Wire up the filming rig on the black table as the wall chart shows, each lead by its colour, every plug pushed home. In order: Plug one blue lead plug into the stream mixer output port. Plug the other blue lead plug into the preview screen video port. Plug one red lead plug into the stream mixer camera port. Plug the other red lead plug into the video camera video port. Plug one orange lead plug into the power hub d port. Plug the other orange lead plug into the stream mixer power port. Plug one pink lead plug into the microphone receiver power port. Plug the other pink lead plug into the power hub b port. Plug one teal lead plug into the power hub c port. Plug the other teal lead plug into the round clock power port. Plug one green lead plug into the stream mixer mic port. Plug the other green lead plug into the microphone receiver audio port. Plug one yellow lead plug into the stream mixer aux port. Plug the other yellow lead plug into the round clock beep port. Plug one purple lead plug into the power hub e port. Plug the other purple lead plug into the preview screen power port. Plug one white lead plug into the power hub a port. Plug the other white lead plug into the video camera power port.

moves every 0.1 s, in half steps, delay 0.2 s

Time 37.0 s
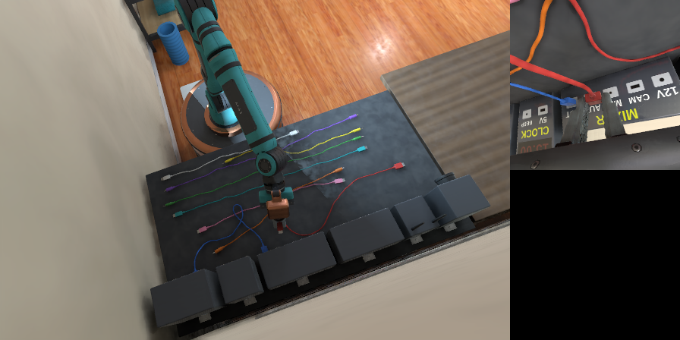C565 R494766311512565425599501517019

R555518484500478498500
hold
R512502495
R502500501
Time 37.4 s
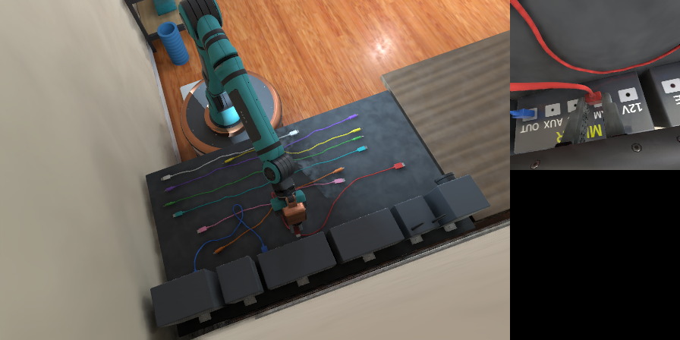C565 R505769308523565428595501531019

hold
hold
hold
R498498499498500499500
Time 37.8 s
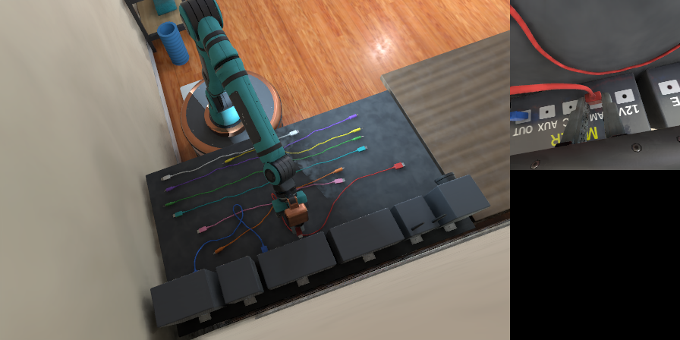C565 R505770308524565428595500532019

R501500496494500498500
R503502492492500497500
R505502491
R504500489
R504496489498500499500
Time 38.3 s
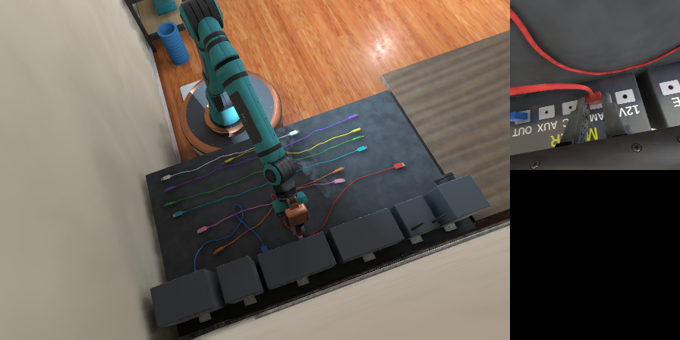C565 R505770307525563426595500532019

R502496488
R502496488
R502496488
R504498487
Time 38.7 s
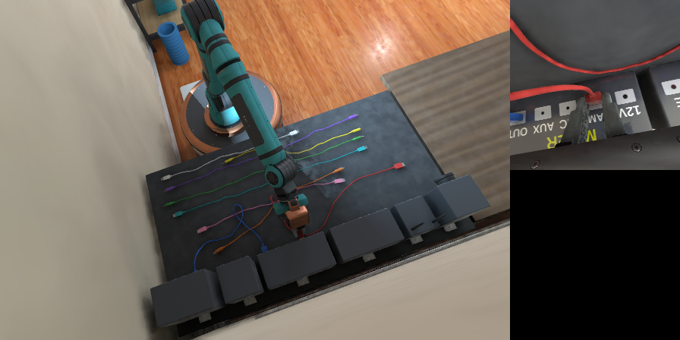C565 R506770305525562426595501532019

R504498487
R505498485
R506498483
R506498483
